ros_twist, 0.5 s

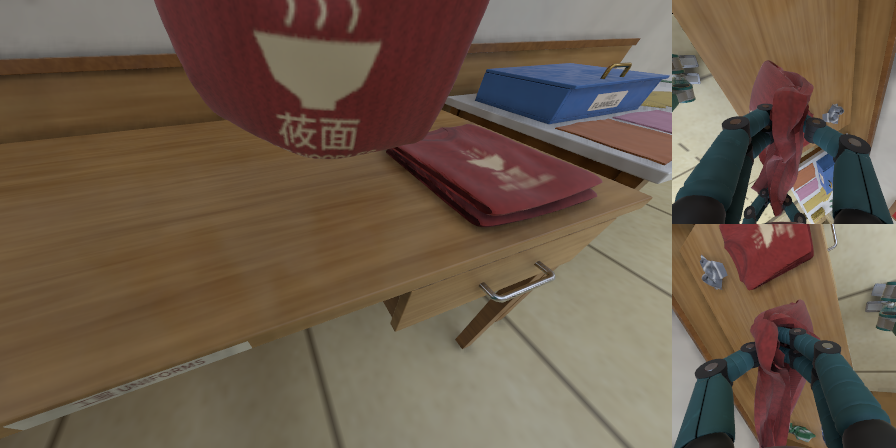R 396 -91 1195, 42 -1 -91, -91 -1 -42, 0, tips 0 -21 143, 12 -4 145, -12 -6 143. L 402 90 1223, 41 0 -91, 91 -1 41, 3, tips 0 20 144, 12 -1 146, -12 0 145. Base. Head 0 42. Camera 192 0 1050, 74 0 -67, 0 -100 0

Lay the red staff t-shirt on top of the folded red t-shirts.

right_twist: {linear: {x: -0.001, y: 0.000, z: 0.000}, angular: {x: 0.00, y: 0.00, z: 0.00}}
right_gripper: {position: 0.000}
right_thumb: {thumb_x: 0.000, thumb_y: 0.000, thumb_z: 0.000}
right_index: {index_x: 0.000, index_y: 0.000, index_z: 0.000}
right_middle: {middle_x: 0.000, middle_y: 0.000, middle_z: 0.000}
left_twist: {linear: {x: 0.000, y: 0.000, z: 0.000}, angular: {x: 0.00, y: 0.00, z: 0.00}}
left_gripper: {position: 0.000}
left_thumb: {thumb_x: 0.000, thumb_y: 0.000, thumb_z: 0.000}
left_index: {index_x: 0.000, index_y: 0.000, index_z: 0.000}
left_middle: {middle_x: 0.000, middle_y: 0.000, middle_z: 0.000}
cmd_vel: {linear: {x: 0.046, y: -0.180}, angular: {z: 0.124}}
head: {pan: 0.00, tilt: 0.00}
